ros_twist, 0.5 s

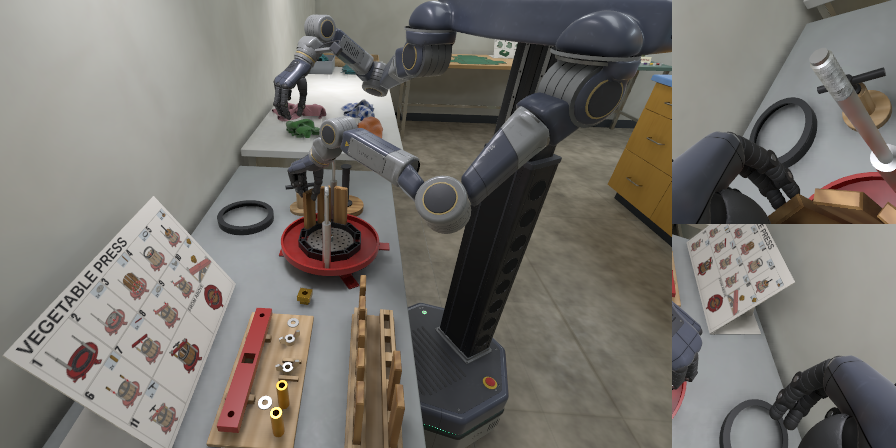R 397 -380 361, 0 0 -100, 97 26 0, 27, tips 15 26 125, 24 68 126, 6 68 125, -10 41 66, -21 39 60. L 420 -224 181, 2 0 -100, -38 92 -1, 20, tips 15 -29 125, 24 -64 126, 6 -64 126, -10 -42 57, -22 -41 52. Base. Camera 755 598 666, -38 -74 -55, -89 45 1

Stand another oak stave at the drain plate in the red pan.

right_twist: {linear: {x: 0.000, y: 0.000, z: 0.000}, angular: {x: 0.00, y: 0.00, z: 0.00}}
right_gripper: {position: 0.027}
right_thumb: {thumb_x: 0.000, thumb_y: 0.000, thumb_z: 0.000}
right_index: {index_x: 0.000, index_y: 0.000, index_z: 0.000}
right_middle: {middle_x: 0.000, middle_y: 0.000, middle_z: 0.000}
right_ring: {ring_x: 0.000, ring_y: 0.000, ring_z: 0.000}
right_little: {little_x: 0.000, little_y: 0.000, little_z: 0.000}
left_twist: {linear: {x: 0.032, y: 0.032, z: 0.068}, angular: {x: 0.00, y: 0.00, z: 0.05}}
left_gripper: {position: 0.023}
left_thumb: {thumb_x: 0.000, thumb_y: -0.002, thumb_z: 0.000}
left_index: {index_x: 0.000, index_y: 0.003, index_z: 0.000}
left_middle: {middle_x: 0.000, middle_y: 0.000, middle_z: 0.000}
left_ring: {ring_x: 0.000, ring_y: 0.001, ring_z: 0.005}
left_little: {little_x: 0.000, little_y: 0.002, little_z: 0.009}
cmd_vel: {linear: {x: 0.000, y: 0.000}, angular: {z: 0.000}}
